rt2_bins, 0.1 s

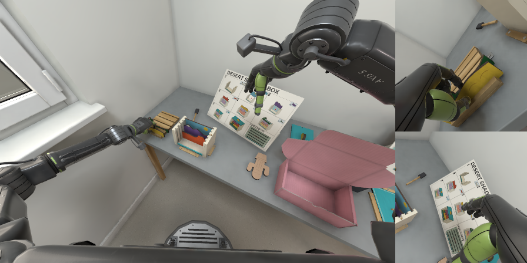R 457 -161 355, 0 0 -100, 100 0 0, 96, tips 15 -12 123, 21 106 124, 4 106 125, -13 107 122, -28 104 102. L 597 285 39, 43 6 -90, -79 52 -34, 0, tips 21 -47 122, 21 -76 125, 6 -44 74, -10 -40 67, -21 -39 60. Base. Head 2 48. Camera 102 3 597, 66 2 -75, 3 -100 0

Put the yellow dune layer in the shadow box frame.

0 128 128 128 128 128 128 0 128 128 128 128 128 128 128 128 128 128 128 128 128 128 128 128 128 127 128 128 128 255 128 128 128 128 128 128 128 128 128 128 128 128 128 128 128 128 128 128 128 128
